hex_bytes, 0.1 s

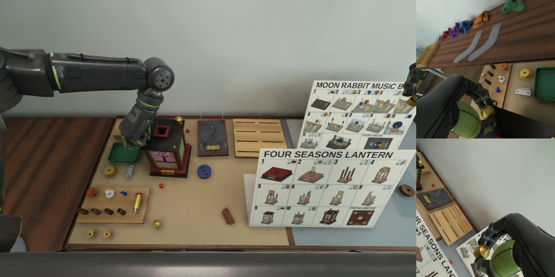R 394 224 256, 0 100 0, -40 0 92, 18, tips 15 28 124, 23 61 125, 6 61 126, -10 43 56, -22 42 51. L -208 463 316, 1 100 0, 74 -1 67, 18, tips 15 -30 125, 24 -64 125, 6 -64 125, -10 -43 56, -22 -42 51. Base. Head 0 55. Camera 679, 0 82 57, 100 0 0

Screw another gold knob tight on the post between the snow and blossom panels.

8048017FE800800800F788008008008008008008008008008008008008008008008037FB802800800800C8A7FF82C8028037E58017FD7E4803800800800800800800800800800800800
